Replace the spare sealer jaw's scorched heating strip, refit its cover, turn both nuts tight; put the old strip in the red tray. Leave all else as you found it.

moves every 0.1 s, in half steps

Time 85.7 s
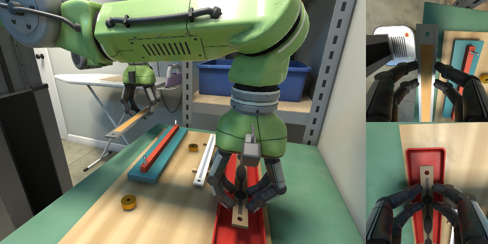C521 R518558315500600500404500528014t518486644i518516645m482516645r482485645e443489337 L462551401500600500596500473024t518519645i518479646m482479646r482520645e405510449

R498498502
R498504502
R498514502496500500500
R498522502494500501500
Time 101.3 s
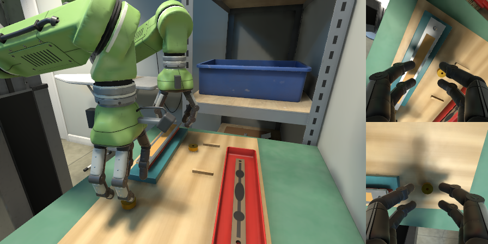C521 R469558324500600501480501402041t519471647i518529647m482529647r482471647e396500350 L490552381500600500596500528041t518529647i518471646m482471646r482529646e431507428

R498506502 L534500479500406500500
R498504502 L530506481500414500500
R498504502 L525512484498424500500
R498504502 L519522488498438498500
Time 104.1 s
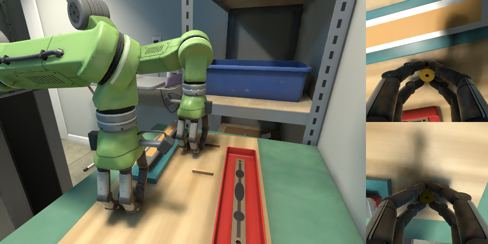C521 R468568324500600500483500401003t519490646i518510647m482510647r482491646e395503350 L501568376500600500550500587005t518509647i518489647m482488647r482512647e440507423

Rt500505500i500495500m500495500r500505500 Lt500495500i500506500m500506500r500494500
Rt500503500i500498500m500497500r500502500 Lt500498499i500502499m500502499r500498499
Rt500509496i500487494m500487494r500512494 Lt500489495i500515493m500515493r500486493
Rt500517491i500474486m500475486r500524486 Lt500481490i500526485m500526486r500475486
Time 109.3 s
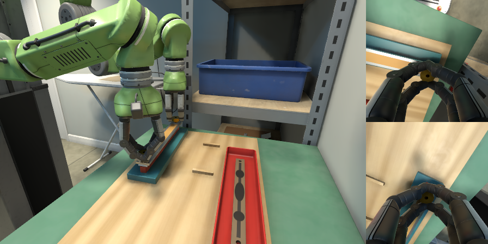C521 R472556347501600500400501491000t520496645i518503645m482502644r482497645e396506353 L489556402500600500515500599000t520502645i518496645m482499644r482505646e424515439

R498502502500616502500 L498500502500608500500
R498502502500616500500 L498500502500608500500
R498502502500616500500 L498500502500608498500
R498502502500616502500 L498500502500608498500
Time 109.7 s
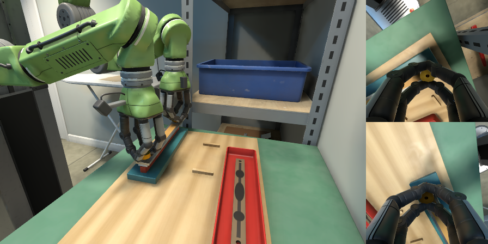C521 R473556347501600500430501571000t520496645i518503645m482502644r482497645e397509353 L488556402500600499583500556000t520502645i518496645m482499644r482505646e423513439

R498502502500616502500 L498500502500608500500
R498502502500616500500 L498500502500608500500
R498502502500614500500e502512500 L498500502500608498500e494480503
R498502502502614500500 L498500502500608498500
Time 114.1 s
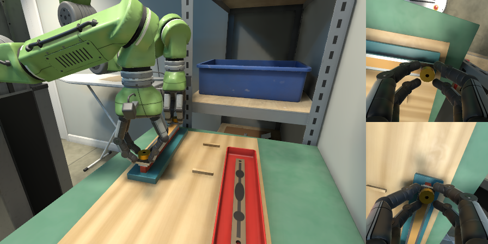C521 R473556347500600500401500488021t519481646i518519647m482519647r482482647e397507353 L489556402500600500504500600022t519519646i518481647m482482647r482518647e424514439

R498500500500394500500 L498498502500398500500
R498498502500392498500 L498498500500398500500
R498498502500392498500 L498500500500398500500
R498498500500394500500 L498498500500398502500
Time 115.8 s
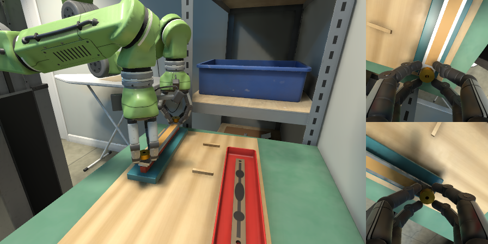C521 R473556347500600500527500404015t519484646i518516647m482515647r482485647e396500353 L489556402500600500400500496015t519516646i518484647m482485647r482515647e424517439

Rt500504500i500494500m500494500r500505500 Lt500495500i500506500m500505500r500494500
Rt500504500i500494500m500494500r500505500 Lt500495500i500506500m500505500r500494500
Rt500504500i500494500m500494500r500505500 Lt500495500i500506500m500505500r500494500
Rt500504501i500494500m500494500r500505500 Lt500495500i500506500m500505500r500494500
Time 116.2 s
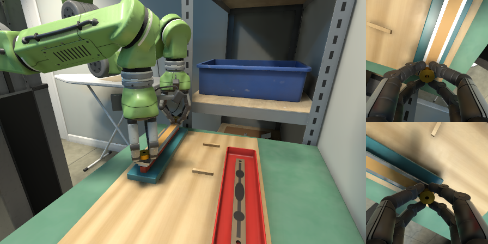C521 R473556347500600500527500404005t519489646i518510647m482509647r482491647e396500353 L489556402500600500400500496002t519509646i518491647m482490647r482509647e424517439

R498498502t500504500i500499499m500494499r500505500 Lt500495500i500506500m500505500r500495499
Rt500503498i500493497m500494497r500505498 Lt500495500m500505500
Rt500511494i500481490m500483490r500517491 Lt500492496i500513493m500513494r500485493
Rt500517490i500472484m500474484r500525484 Lt500485492i500524487m500523487r500476487
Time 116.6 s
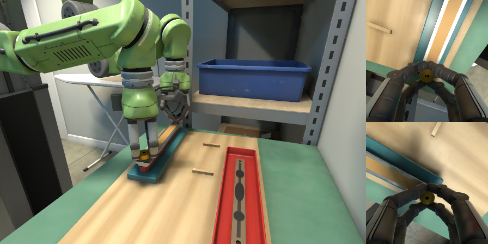C521 R473556347500600500527500404000t519494644i518506646m482505646r482494646e396500353 L489556402500600500400500496000t519504646i518496646m482496646r482504646e424517439

Rt500516491i500471483m500473483r500527483 Lt500484491i500525485m500524486r500475486
R496496502502504498500t499517491i500470481m500471481r500529482 L498496500500504500500i500522488m500521488
R498496502502526498500t499514492m500474483 L496496500500526500500t499485492i500524486m500523487r500476486
R498496502500552500500 L496496500500550500500t499483490i500527483m500526484r500473483
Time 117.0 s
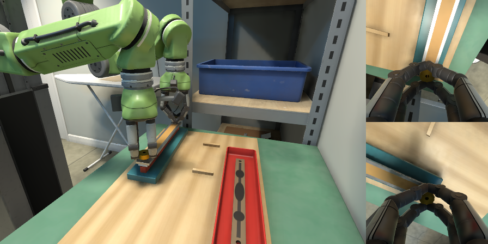C521 R473556347500600500513500401000t519497643i518504645m482502644r482497644e396501353 L489556402500600500400500510000t520502645i518496646m482497645r482503646e424516439

R498496502500580500500 L496498500498578500500t498485492i500526485m500524486r500475485
R498496502500600500500 L498498500498598498500t498484491i500528482m500526484r500473483
R498496502500610500500 L496498500500606498500t498482489i500531479m500528481r500470480
R498496502500610500500 L496498500500608500500t499482489
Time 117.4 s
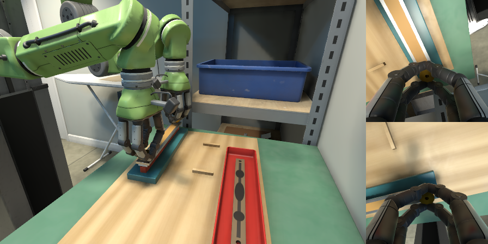C521 R473556347500600500442500419000t519497643i518503645m482502644r482497645e396504353 L489556402500600500433501574000t520502645i518496647m482498645r482503646e424516439

R498496502500610500500 L498498500500608500500
R500496502500610500500 L496498502500608500500
R498496502500610500500 L496498502500608500500
R498496502498610500500m500473483 L496498502500608500500
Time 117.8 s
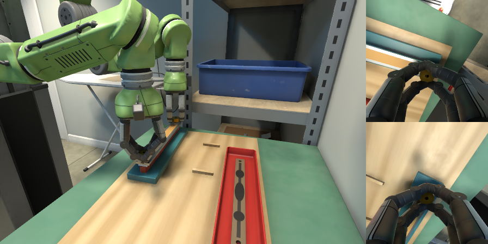C521 R473556347500600501401500489000t519497643i518503645m482502644r482497645e396507353 L489556402500600500509500600000t520501644i518495647m482498645r482504647e424514439

R500496502498610500500 L496498502500606498500
R498496500500610500500 L496498502500606498500
R498496500500610500500 L498498502500608500500
R498496500500612500500 L498498502500608500500
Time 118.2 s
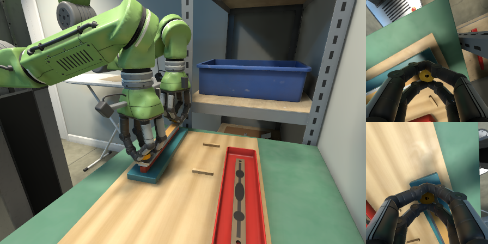C521 R473556347500600500426500567000t519497643i518503645m482502645r482497645e397510353 L489556402500600499579501562000t520501644i518495647m482498645r482504647e423512439

R498496500500610500500 L496498502500606498500
R498496500500610500500 L496498502500608498500r500468479
R498496500500610500500 L498498502500608500500
R498496500500610502500 L498498502500608500500m500527482
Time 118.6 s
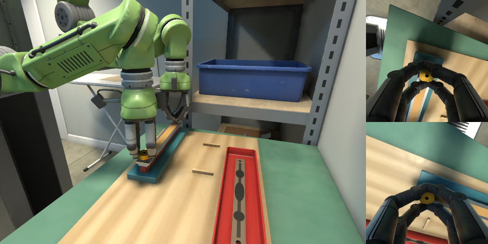C521 R473556347500600501500499600000t519497643i518503645m482502645r482497645e398513353 L489556402499600500599501485000t520500644i518494648m482498645r482504647e423510440

R498496500500610502500 L498498502500608498500
R498496502500610500500 L498498502500608498500i500534477
R498496502500610500500 L498498502500608498500
R498496502500610500500 L498498502500606500500r500467478
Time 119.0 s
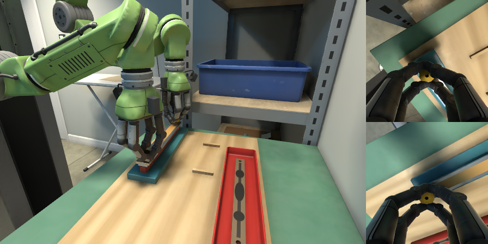C521 R473556347500600501575499567000t519497643i518503645m482502645r482497645e398515353 L489556402500600500556500417000t520499643i518493648m482498645r482505647e422508440

R498498502500610502500 L498498502500606500500
R496496502500608502500 L498498502498608500500
R496496502500610500500 L498498502498608498500
R498498502500610500500 L498498502500608498500
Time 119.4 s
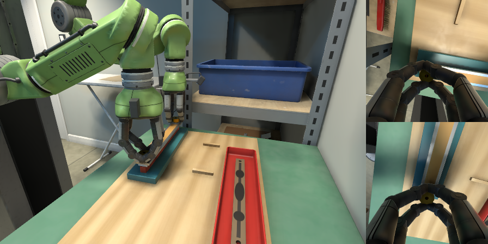C521 R473556347500600500599500489000t519497643i518503645m482502645r482497645e399517353 L488556402500600499478500402000t520499643i518492649m482499644r482505648e422505440

R498496502500610500500 L498498502500608498500t498486492
R498496502500606500500 L498498502500604500500
R498498502500588500500 L498498502500586500500
R498496502500566500500 L498498500500566500500
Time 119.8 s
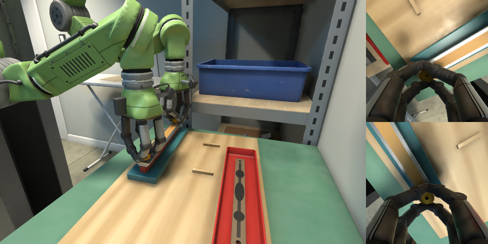C521 R473557347500600500568500426000t519497643i518503645m482502645r482497645e400518353 L488556402500600500420500440000t520499643i518492649m482499644r482507648e421503440

R498496502500538500500 L498498500500536500500t499488494i500533480m500523486r500468480
Rt499509496i500479488m500480488r500519489 Lt499492496i500528484m500518490r500474485
Rt499510495i500477487m500478487r500521488
Rt499513493i500475484m500475484r500524485
Ri500474482m500474483r500525484 Lt499491495i500529483m500519489r500473483
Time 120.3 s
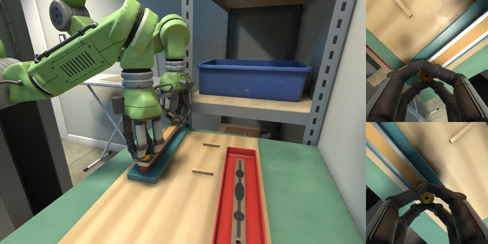C521 R473556347500600500559500419000t519497643i518503646m482502645r482497645e400519353 L488556402500600500414500448000t520499643i518492649m482499644r482506648e421502440

R498496502500496500500t499507496i500483489m500483490r500516490 L498498500500498500500t499497498i500520488m500511493r500481488
R498496502500492500500t499495501i500501497m500501498r500499498 L498498500500494500500t499509502i500503495m500495500r500498496
R498496502500492500500t499486503i500514501m500515502r500486502 L498498500498492500500t499518503i500490498m500484502r500511498
R498494504500490500500t499484503i500516502m500518502r500484502 L498496500498490500500t499519504i500487500m500482503r500514500
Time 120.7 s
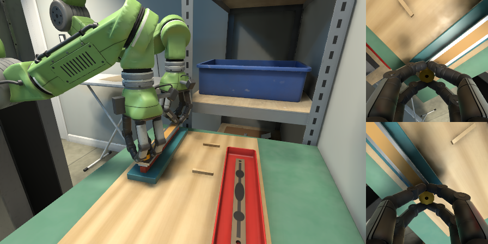C521 R473556347500600500562500422006t519488645i518510645m482509645r482490645e400519353 L489556402500600499417499444007t519512645i518489646m482491645r482510646e421502440

R498496502500472498500t499486503i500516503m500518503r500484503 L498494502500470500500t499514503i500487501m500483503r500515501
R498500500500450500500t500495501i500507501m500509501r500492501 L498498502502446500500t499504501i500494501m500492501r500507501
R498500500500426500500t501500500i500501500m500501500r500499500 L500500500500420500500i500499500m500498500r500502500
R498500500500408500500t500502500 L500500500500400500500m500502500r500499500
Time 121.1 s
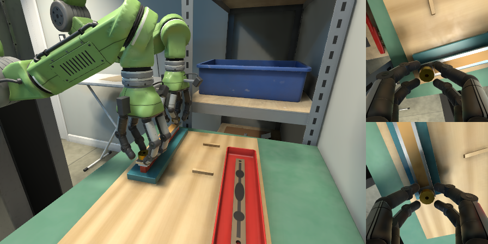C521 R473556347500600500590500457023t519480647i518520647m482520647r482480647e400518353 L489556402500600499452499412023t518520647i518481647m482480647r482520647e422503440

R496500500500400500500 L498498502500392500500t500499500
R496498500500398500500 L496498500500390500500
R498498500500400500500m500499500 L498498500500390500500
R498498502500400500500 L498500502500390500500
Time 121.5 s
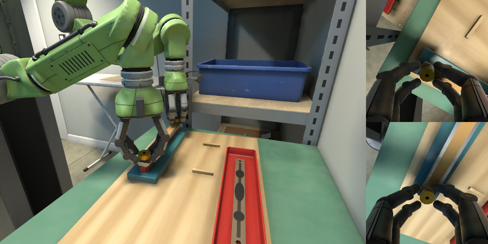C521 R473556347500600500595500532021t518481647i518519647m482519647r482481646e399516353 L489556402500600499534499406022t518519647i518481647m482482647r482519646e422506440

R498498502500398500500 L498500500500390500500
R498500500500400500500 L498498500500390500500
R498500500500400500500 L498498500500390502500
R498498500500398500500 L500498500500390502500
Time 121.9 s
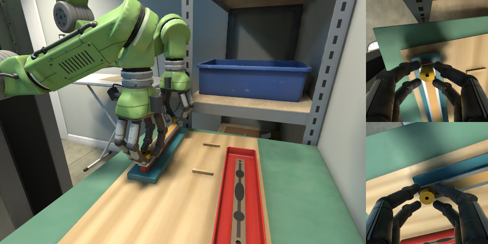C521 R473556347500600500546500589021t518481647i518519647m482519647r482481646e399515353 L488556402500600499593500462022t518519647i518481647m482482647r482519646e422509440

R498498500500400500500 L498498502500390500500
R498500500500400500500 L498498502500390500500
R498498502500398500500 L498500500500390500500
R498498500500398498500 L500500500500390500500
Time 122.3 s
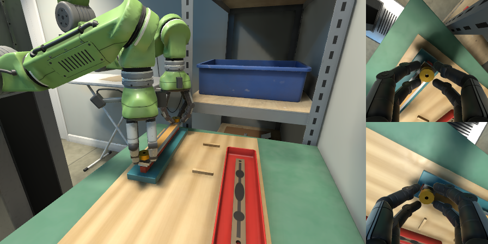C521 R473556347500600500471500596021t518481647i518519647m482519647r482481646e398512353 L489556403500600499590500544022t518519647i518481647m482482647r482519646e423511440

R498498500502400498500 L498500500500390502500
R498498500500400500500 L498498500500388502500
R498498502500400500500 L498498500500390500500
R498500502500398500500 L498500502500390500500
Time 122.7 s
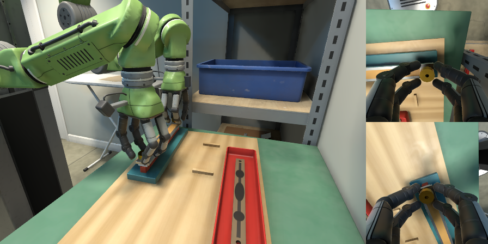C521 R473556347500600501412499548021t518481647i518519647m482519647r482481646e398510353 L489556402500600500527500596022t518519647i518481647m482482647r482519646e423513439

R498498500500398498500 L498498502500390500500
R498498500500400498500 L498498500500390500500
R498498500500400500500 L498498500500390500500
R498500502500398500500 L498500502500388502500
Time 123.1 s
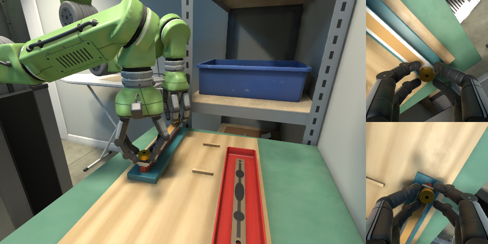C521 R473556347500600500404500474021t518481647i518519647m482519647r482481646e397508353 L489556403500600500446500584022t518519647i518481647m482482647r482519646e424515439

R498500502500398498500 L498500500498388500500
R498498500500400498500 L498498500500390500500
R498498500500398500500 L498498500500390500500
R498498500500402500500 L498500502500394500500
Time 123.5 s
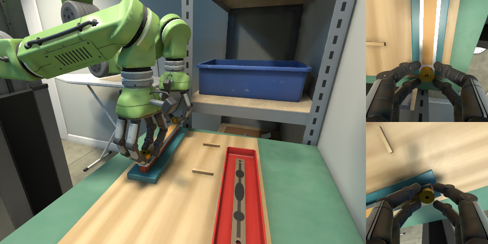C521 R473556347500600500449500414021t518481647i518519647m482519647r482481646e397505353 L489556402500600500401500516022t518519647i518481647m482482647r482519646e424516439

R498498500500418500500 L498498502500412500500
R498500500500440500500 L498498500500434500500
R498498502500468498500 L498498500500462500500
R498498500500490498500
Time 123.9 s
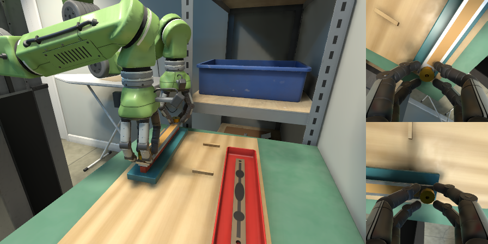C521 R473556347500600500485500401021t518481647i518519647m482519647r482481646e396503353 L489556402500600500403500475022t518519647i518481647m482482647r482519646e424517439

R498498500500498500500
hold
hold
Rt500504500i500497500m500497500r500502500 Lt500496500i500503500m500503500r500498500
Rt500506500i500495500m500495500r500505500 Lt500494500i500505500m500506500r500495500
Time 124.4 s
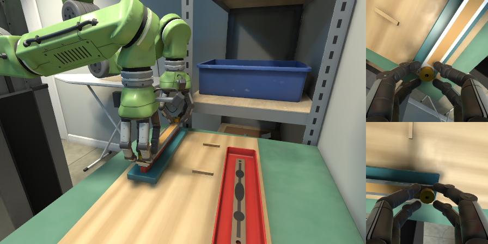C521 R473556347500600500485500401020t518482647i518518647m482518647r482481646e396503353 L489556402500600500403500475020t518518647i518482647m482482647r482518646e424517439

Rt500506500i500495500m500495500 Lt500494500i500505500
Rt500506500i500495500m500495500r500505500 Lt500494500i500505500m500506500r500495500
Rt500506500i500495500m500495500r500505500 Lt500494500i500505500m500506500r500495500
Rt500506500i500495500m500495500r500505500 Lt500494500i500505500m500506500r500495500
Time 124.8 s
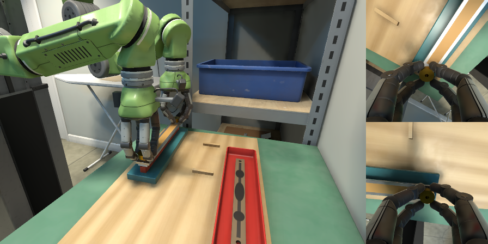C521 R473556347500600500485500401006t518490647i518512647m482512647r482487647e396503353 L488556402500600500403500475006t518510647i518488647m482489647r482513647e424517439

Rt500506500i500495500m500495500r500505500 Lt500499500i500505500m500506500r500495500
Rt500504499i500494500m500495500r500505500 Li500501500m500501499r500495500
Ri500494500m500495500r500505500 Lt500500499r500498500
Rt500503499i500497499m500497499r500501500 Lt500488495i500513494m500514493r500489494
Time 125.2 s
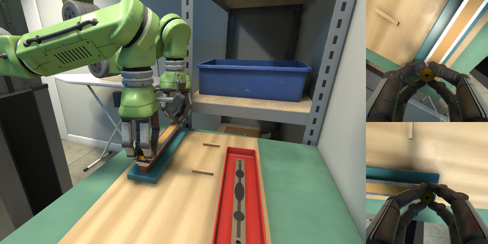C521 R473556347500600500485500401000t518494647i518508648m482508647r482492647e396503353 L489556403500600500403500475004t518510647i518489647m482491647r482509647e424517439

Rt500511495i500486493m500486493r500513494 Lt500480490i500525487m500526486r500478487
Rt500519490i500475485m500475485r500524486 Lt500475486i500532480m500532480r500471481
R498500502500504500500t500524485i500468479m500469479r500530480 L500498500500504500500t500481489i500525485m500527484r500476486
R498498502500524500500t499520487i500472481m500473482r500526483 L498498500500526500500t500482490i500523486m500526485r500477487
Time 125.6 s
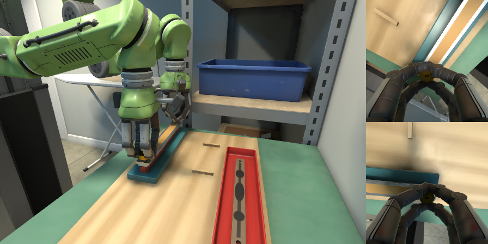C521 R473556347500600500484500401000t520498646i518504645m482503645r482497644e396503353 L489556402500600500403500476000t519503645i518497644m482497645r482504644e424517439

R498496502500548500500t499514492i500479488m500480489r500518490 L498496500498552500500i500520488m500524486r500479488
R498496502500574500500t498516491i500477486m500478487r500520488 L498496500498580498500i500522487m500525485r500477487
R498498502500594500500t498518490i500474484m500475485r500523486 L498496500500602498500t499482489i500525485m500528482r500475485
R498498502500602500500t498520488i500471481m500472482r500525483 L498496500500610500500r500474484
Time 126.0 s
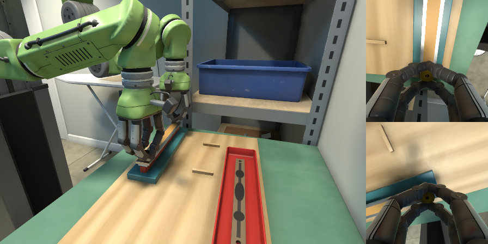C521 R473556347500600500436500423000t520498646i518504646m482503645r482497644e396505353 L489556402500600500405500532000t520503645i518497644m482498645r482504644e424516439

R498498502500602500500 L498498500500612500500
R498498502500602500500 L496498500500612498500i500525484
R498498502500602500500 L496496502500612500500t498482489
R498498502500602500500 L498498502500612500500
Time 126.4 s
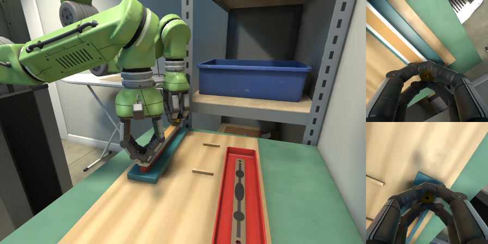C521 R473556347500600500401500490000t520498646i518504646m482504646r482498644e397508353 L489556402500600500462500592000t520502645i518496644m482498645r482504644e424515439

R498498502500604500500 L498498502500612500500
R498498502500604500500r500525484 L498496502500610500500
R498498502500602502500 L498498502500610500500t499482489
R498498502500602502500 L498498502500612498500
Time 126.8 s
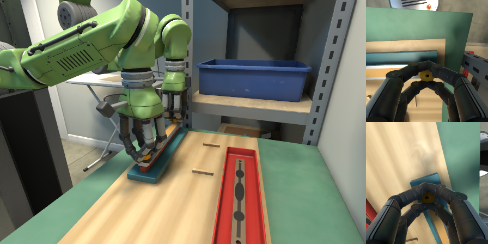C521 R473556347500600500422500563000t520497646i518504646m482504646r482498644e398511353 L489556402500600500544500590000t520502645i518497644m482498645r482504644e424513439

R498498502500604500500 L498498502500612498500
R498498502500602500500 L498498502500612500500
R498498502500602500500 L498498502500612500500
R498498502500602500500 L498498502500612500500
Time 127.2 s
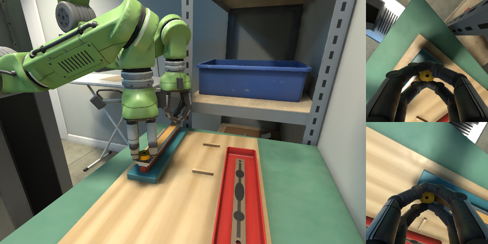C521 R473556347500600500489500599000t520497646i518504645m482504646r482498644e398513353 L489556402500600500596500527000t520502645i518496644m482498645r482504644e423511440

R498498502500604500500 L498498502500612500500i500526484
R498498502500602500500 L498498502500612498500
R498498502500602500500 L500496502498612498500
R496498502500602500500 L498498502500610500500
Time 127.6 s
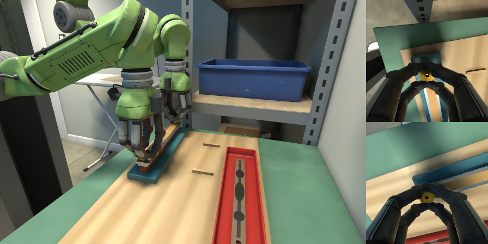C521 R473556347500600500562500578000t520497646i518504645m482503646r482498644e399515353 L489556402500600500583500445000t520502645i518496644m482498645r482504644e422509440

R496498502500604500500 L498498502500612500500
R498498502500602500500 L498498500500612500500
R498498502500602500500i500472482 L498498500498610498500
R498498502500602500500 L498498502498610498500
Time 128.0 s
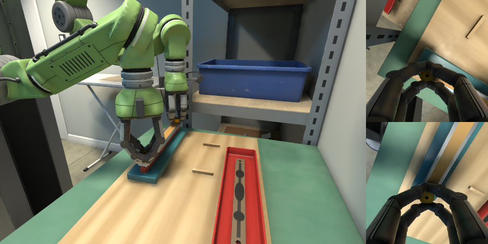C521 R473556347500600500599500511000t520497646i518504645m482503646r482498644e399517353 L489556402500600500514500401000t520502645i518496644m482498645r482504644e422506440

R498498502500602500500 L498498500500612500500
R498498502500602500500 L498498500500612500500
R498498502500600500500 L498498500500608500500
R498498502500584500500 L498498500500592500500
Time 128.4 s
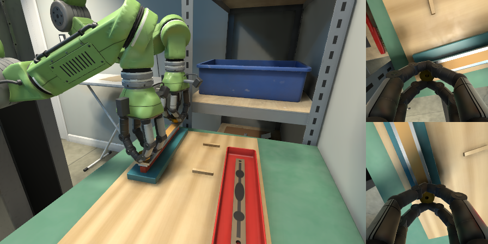C521 R473556347500600500579500438000t520497646i518504645m482504646r482498644e400519353 L489556403500600500435500424000t520502645i518496645m482498645r482504644e422503440

R498498502500562500500 L498498500500566500500
R498498502500534500500 L498498500498536500500
Rr500524484
Rt499520488i500473483m500473482r500524485 L498498500500502500500
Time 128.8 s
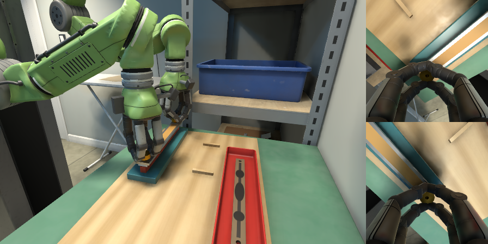C521 R473556347500600500557500418000t520497646i518504645m482504646r482498644e400519353 L489556403500600499415500448000t520502645i518496645m482498645r482504644e422502440

hold
hold
R498498502500496500500t499512492i500482489m500482489r500515491 L498498500500496500500t499490493i500517489m500518488r500483490
R498498502500492500500t499496498i500500498m500500497r500498499 L498498500500494500500t499505499i500500498m500499497r500500498
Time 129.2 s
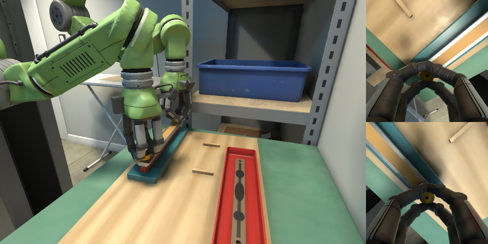C521 R473556347500600500558500418000t520498646i518504645m482504646r482498644e400519353 L489556403500600500415500447000t520502644i518496644m482498645r482504644e422502440

R498498502500492500500t499485501i500513501m500513501r500485502 L498498500500492500500t499515502i500487502m500485501r500513502
R498496502500488500500t499483502i500516502m500516502r500483503 L498496500500488500500t499518503i500484503m500483502r500515503
R498496502500470500500t499486502i500516502m500517502r500483503 L498496500500470498500t499515503i500484504m500483503r500515504
R498500500500448500500t499495500i500507501m500508501r500492501 L498500502500446500500t499505501i500493502m500492502r500507502
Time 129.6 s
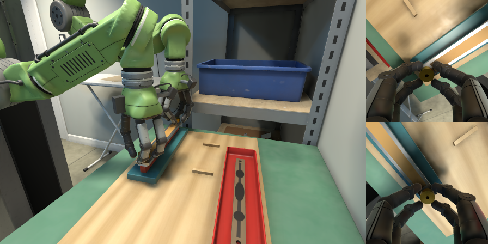C521 R473556347500600500568500426020t519481647i518518646m482518646r482482646e400519353 L489556402500600500423500437021t519519647i518482646m482482646r482517646e422503440

R498500500500420498500t499500500i500501500m500502500r500499500 L498500502500418500500t499500500i500499500m500498500r500502500
R498500500500402500500m500498500 L498498500500398500500t500498500m500501500
R498498500500396500500t500501500 L498500500500392500500m500502500r500499500
R498498500500394500500 L498500500500390500500r500499500
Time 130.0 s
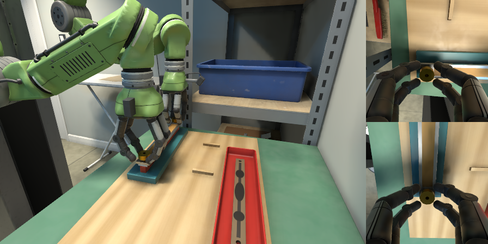C521 R473556347500600500599500486022t518481647i518519647m482519646r482481646e399518353 L489556402500600500483500401022t518519647i518481647m482481647r482519647e422505440

R498498500500392500500 L498498502500388500500m500501500
R498500502500392500500 L498498502500388500500
R498500502500394500500 L498500500500390500500
R500498500500394500500 L498500500500390500500
